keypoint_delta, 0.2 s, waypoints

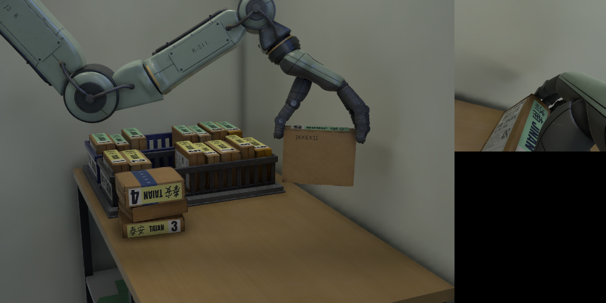R 178 293 1141, 0 98 -18, 99 -2 -11, 115, tips 20 -25 141, 28 132 145, 6 129 148, -16 126 145. Base. Camera 521, 0 27 96, 100 1 0

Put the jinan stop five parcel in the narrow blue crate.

R461485553507499472508501528t498506501i499488504m500490501r500500500 B500500500
